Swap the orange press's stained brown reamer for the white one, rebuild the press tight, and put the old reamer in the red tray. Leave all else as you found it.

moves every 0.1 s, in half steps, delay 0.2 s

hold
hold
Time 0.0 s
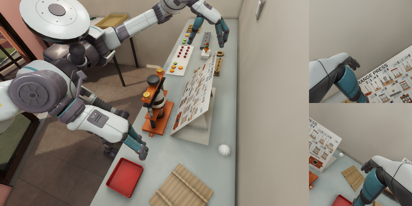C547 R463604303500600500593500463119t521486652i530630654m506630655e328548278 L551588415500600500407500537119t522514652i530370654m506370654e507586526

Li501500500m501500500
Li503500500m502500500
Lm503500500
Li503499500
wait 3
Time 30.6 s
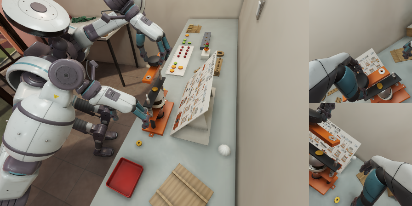C547 R465609334500600501596500472100t521498653i533618655m509618655e374623276 L492586391500600500407500536048t521477653i534410655m508410654e464573509

R524452550498504499500e591480531 L517494560e496506553
R526456557e572452523 L520496565e493508558
R532462566500504500500e561436520 L524496575e489512563
R536470576500504500500e560434524 L526496581e486516569
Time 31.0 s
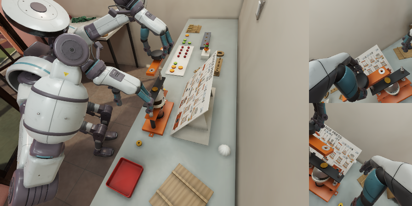C547 R471599344500600500595500470100t521498653i533618655m509618655e393619282 L496586403500600500407500536048t521477653i534410655m508410654e462574521

R541480586500504500500e566440532 L528496588e483516572
R544492592500504500500e568446539 L529496595e478516575
R545508595501504498500e559448536 L530498597e477518577
R542520592501504498500e545444533 L530496597e473520571
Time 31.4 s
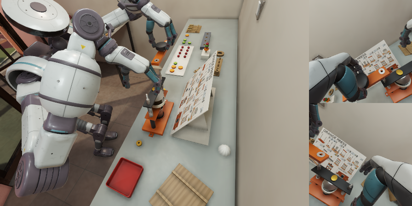C547 R479595362499600499594501466100t521498653i533618655m509618655e407605290 L502586422500600500407500536048t521477653i534410655m508410654e459578537

R532548573501504498500e519452515 L529496593e471516569
R522576549e494466498 L526496588
R510592523e483502487 L523496578
R503590505e481528485 L521494568
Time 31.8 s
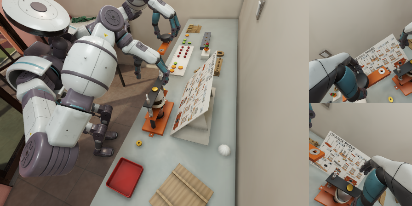C547 R487605379499600498593500464100t521498653i533618655m509618655e413595294 L508586443500600500407500536048t521477653i534410655m508410654e453582552

R499578498e481534485 L520496557
R499558498 L516498550
R498540499 L511496538
R498532501 L507496529
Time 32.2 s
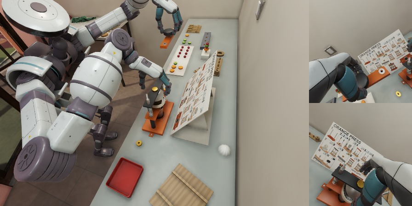C547 R487621379500600499593500464100t521498653i533618655m509618655e410601291 L513586456500600500407500536048t521477653i534410655m508410654e448585560

R498520499 L505496514
hold
L500498500
R500500500
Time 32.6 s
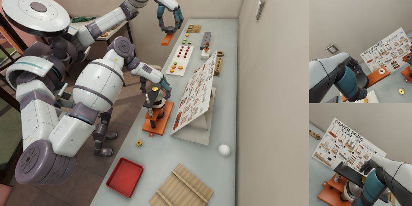C547 R487626379500600500593500464100t521498653i533618655m509618655e409603291 L514586460500600500407500536048t521477653i534410655m508410654e447586562

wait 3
Rt500501500m500499500
Rt500505500i500496500m500495500
hold
R500498500t500505500i500496500m500495500
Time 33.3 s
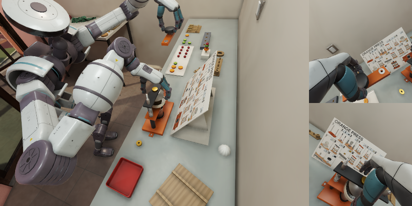C547 R487626379500600500593500464099t521498653i533618655m509618655e409603291 L514586460500600500407500536048t521477653i534410655m508410654e447586563

Rt500504500i500496500m500495500
Rt500504500i500496500m500495500
Rt500504500i500496500m500495500
Rt500504500i500496500m500495500
